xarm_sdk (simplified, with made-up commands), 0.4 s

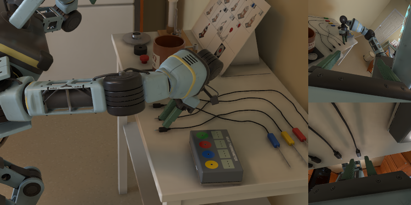R 535 -251 41, -55 3 -83, -5 -100 0, 30. L 341 116 309, 21 -93 -31, -87 -32 38, 110. Camera 140 -1437 864, 25 82 -52, 96 -27 3
right.set_servo_cartesian([535.1, -250.7, 40.9, 180.0, 33.7, -2.7])
right.set_gripper_position(231)
left.set_servo_cartesian([341.3, 115.9, 309.3, 129.5, -60.6, -23.1])
left.set_gripper_position(850)

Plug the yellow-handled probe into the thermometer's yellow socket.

right.set_servo_cartesian([535.7, -251.1, 8.8, 180.0, 33.7, -2.7])
left.set_servo_cartesian([341.6, 115.7, 309.1, 129.5, -60.6, -23.1])
